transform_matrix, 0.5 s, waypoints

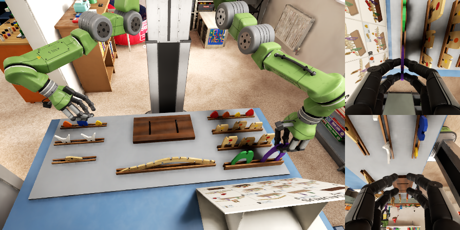R 452 -380 148, 0 57 -82, -100 0 0, 17, tips 18 -16 146, 18 16 146, -18 16 146, -18 -16 146. L 677 344 157, 1 0 -100, -100 0 -1, 0, tips 18 7 146, 18 -8 146, -18 -8 146, -18 8 145. Base. Camera 987 -115 698, -67 10 -74, 11 99 4
right matrix: -0.001 -1.000 0.005 0.452 -0.822 0.004 0.569 -0.380 -0.569 -0.003 -0.822 0.148; gripper: 0.017; thumb: 0.018 -0.016 0.146; index: 0.018 0.016 0.146; middle: -0.018 0.016 0.146; ring: -0.018 -0.016 0.146
left matrix: -0.002 -1.000 0.006 0.677 -1.000 0.002 -0.001 0.344 0.001 -0.006 -1.000 0.157; gripper: 0.000; thumb: 0.018 0.007 0.146; index: 0.018 -0.008 0.146; middle: -0.018 -0.008 0.146; ring: -0.018 0.008 0.145
base: 0.000 0.000 0.000

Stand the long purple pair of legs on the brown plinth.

right matrix: -0.001 -1.000 0.005 0.451 -0.822 0.004 0.570 -0.380 -0.570 -0.004 -0.822 0.148; index: 0.018 0.016 0.147; middle: -0.018 0.016 0.147; ring: -0.018 -0.016 0.147
left matrix: -0.176 -0.984 -0.003 0.651 -0.984 0.176 -0.003 0.290 0.003 0.003 -1.000 0.212; thumb: 0.018 -0.018 0.130; index: 0.018 0.027 0.121; middle: -0.018 0.027 0.121; ring: -0.018 -0.028 0.121
